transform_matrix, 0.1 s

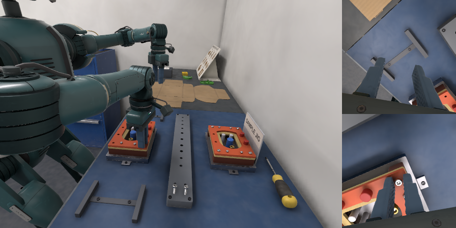R 409 -80 869, 0 0 -100, -19 -98 0, 14. L 407 284 976, 0 0 -100, 60 -80 0, 42. Base. Camera 519 -551 1202, -5 90 -43, 100 7 4
right matrix: 0.981 -0.193 0.000 0.409 -0.193 -0.981 -0.002 -0.080 0.000 0.002 -1.000 0.869; gripper: 0.014
left matrix: 0.801 0.598 -0.003 0.407 0.598 -0.801 0.001 0.284 -0.002 -0.002 -1.000 0.976; gripper: 0.042
base: 0.000 0.000 0.000

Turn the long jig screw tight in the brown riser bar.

right matrix: 0.957 0.290 -0.007 0.409 0.290 -0.957 0.002 -0.080 -0.006 -0.004 -1.000 0.870
